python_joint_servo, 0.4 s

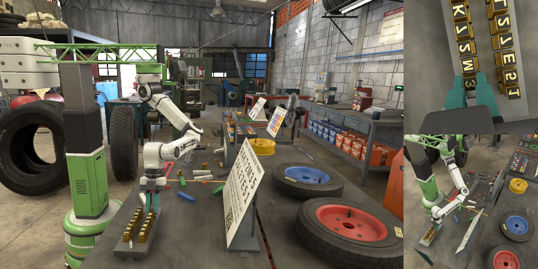R joints 27 57 80 83 -50 -75 -17, 471 -561 70, 0 -34 -94, -100 -1 0, 17. Torso joints 501. Base. Camera 703 -1382 588, -5 97 -25, 100 5 1
arm.servo_j([0.473, 0.988, 1.398, 1.449, -0.871, -1.311, -0.295])
arm.gripper.move(0.017)
torso.move(0.501)
base.move(0.000, 0.000, 0.000)

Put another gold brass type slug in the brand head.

arm.servo_j([0.474, 0.980, 1.401, 1.440, -0.865, -1.301, -0.289])
arm.gripper.move(0.032)
